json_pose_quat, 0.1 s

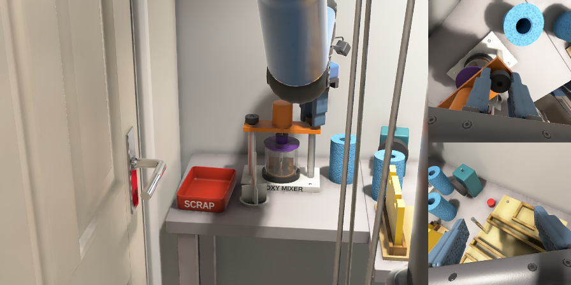R 581 -234 195, 60 49 -63, 63 -78 -1, 94. L 621 169 145, 0 0 -100, -78 -63 0, 27. Base. Camera -775 181 666, 91 13 -38, 13 -99 -1
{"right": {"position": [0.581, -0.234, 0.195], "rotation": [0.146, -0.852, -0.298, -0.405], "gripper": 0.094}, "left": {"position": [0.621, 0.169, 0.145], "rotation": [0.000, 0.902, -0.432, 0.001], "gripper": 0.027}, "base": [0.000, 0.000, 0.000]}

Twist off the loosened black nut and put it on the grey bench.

{"right": {"position": [0.581, -0.234, 0.196]}, "left": {"position": [0.621, 0.169, 0.151], "rotation": [0.000, 0.977, -0.214, 0.001], "gripper": 0.000}}
